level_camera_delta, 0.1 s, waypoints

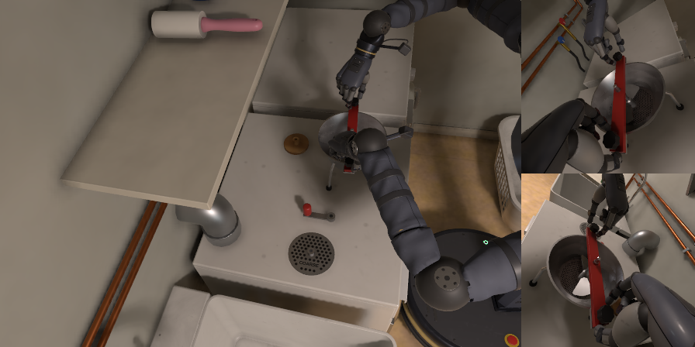R 167 895 880, 1 100 1, -68 1 -74, 21, tips 15 22 124, 15 72 125, 6 43 72, -10 40 64, -22 39 57. L 125 894 657, -1 100 0, 30 0 -95, 21, tips 15 -22 124, 15 -73 126, 7 -43 72, -10 -41 63, -22 -39 56. Base. Camera 1915, -11 81 58, 99 13 0

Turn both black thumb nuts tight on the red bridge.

R499500500499451500501t500500500i500500500m501501502r500500502l501500501 L500500500500452499501t500500500i500500500m500500502r500500502l501500502 B500500500
